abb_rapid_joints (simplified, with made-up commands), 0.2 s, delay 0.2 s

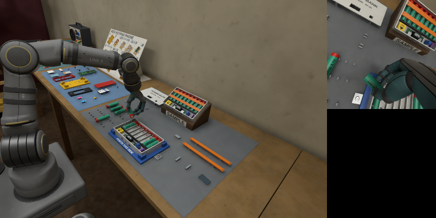R joints 115 -21 99 101 23 67 6, 442 -1 71, -41 23 -88, 80 -37 -47, 13, tips 13 28 104, 20 54 105, 5 54 105. Torso joints 417. Base. Camera 51 -585 508, 60 61 -52, 73 -68 6
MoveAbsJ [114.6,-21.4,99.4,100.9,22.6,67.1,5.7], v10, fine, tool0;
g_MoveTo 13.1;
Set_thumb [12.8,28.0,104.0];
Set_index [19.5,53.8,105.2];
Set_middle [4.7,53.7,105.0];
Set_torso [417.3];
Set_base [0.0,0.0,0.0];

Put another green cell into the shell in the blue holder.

MoveAbsJ [128.2,-21.2,109.2,96.5,24.5,72.2,-16.6], v300, fine, tool0;
g_MoveTo 0.3;
Set_thumb [13.9,36.3,101.4];
Set_index [19.2,49.7,104.1];
Set_middle [4.6,49.1,103.2];
Set_base [0.0,0.1,0.0];
